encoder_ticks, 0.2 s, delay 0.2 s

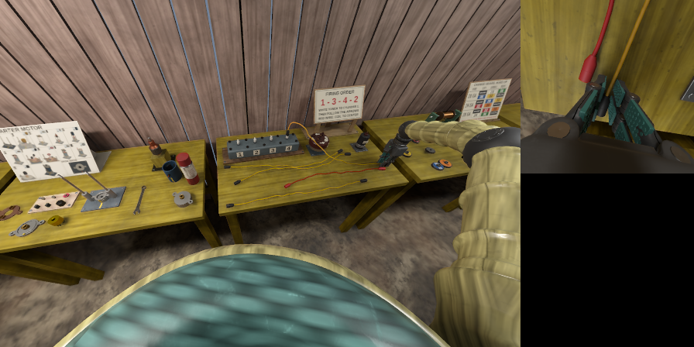R joints 96 34 28 43 -38 -59 66, 928 -591 811, 0 0 -100, 97 26 0, 16. Torso joints 703. Base. Camera 126 11 1547, 63 10 -77, 16 -99 0
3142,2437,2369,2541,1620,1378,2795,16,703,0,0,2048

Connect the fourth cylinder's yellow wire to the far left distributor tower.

3164,2452,2380,2556,1640,1365,2790,0,703,0,0,2048
